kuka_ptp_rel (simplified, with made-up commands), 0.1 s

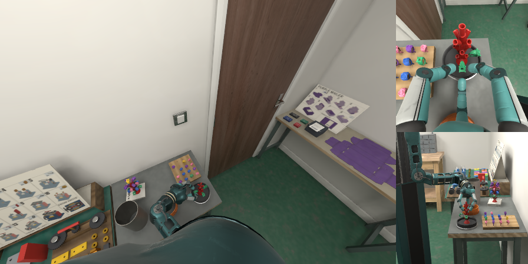R joints -67 -7 93 -70 -75 -131, 352 150 81, 49 -48 -73, -87 -37 -34, 30, tips 0 -23 152, 20 11 152, -20 12 152. Torso joints 835. Base. Head 20 47. Camera 105 27 880, 64 23 -73, 34 -94 0

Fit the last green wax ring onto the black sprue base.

PTP_REL {A1 -0.35, A2 0.03, A3 0.52, A4 0.11, A5 -0.52, A6 -0.41}
GRIP(30.0)
